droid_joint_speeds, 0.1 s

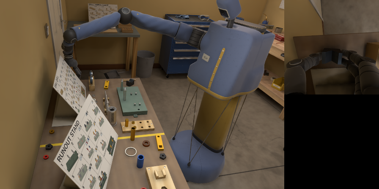R joints 108 40 -135 54 -71 30 -47, 933 -636 40, -1 -1 -100, -87 50 0, 51, tips 0 -37 177, 15 37 178, -15 37 178. Torso joints 599. Base. Camera 1386 780 845, -53 -65 -53, -80 59 8

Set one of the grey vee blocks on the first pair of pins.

[0.26, 0.02, 0.01, 0.13, -0.23, 0.01, -0.03, 0.76, 0.000, 0.000, 0.000, 0.000, 0.000, 0.000, 0.000, 0.000, 0.000, 0.001, 0.000, 0.000, 0.00]
